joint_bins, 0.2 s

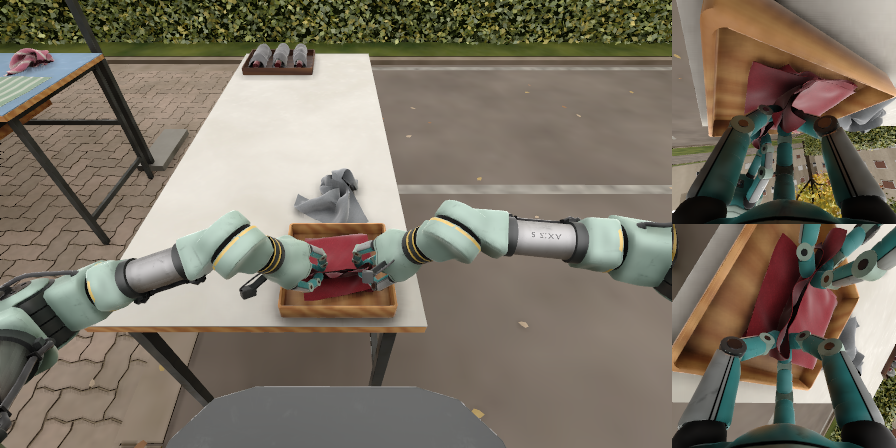R joints 75 41 -92 117 -138 58 -123, 500 -55 878, 33 50 -80, 90 7 42, 0, tips 0 -10 145, 5 4 143, -6 4 144. L joints 55 35 -68 121 -157 85 111, 491 40 877, 40 -44 -80, 57 81 -16, 0, tips 0 7 148, 9 -5 149, -6 -2 148. Torso joints 360. Base. Head 0 45. Camera 107 0 1397, 71 0 -71, 0 -100 0

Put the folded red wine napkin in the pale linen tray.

128 128 128 128 128 129 128 0 128 128 128 128 128 128 128 128 128 128 128 128 128 128 128 128 20 128 128 128 128 128 128 128 128 128 128 128 128 128 128 128
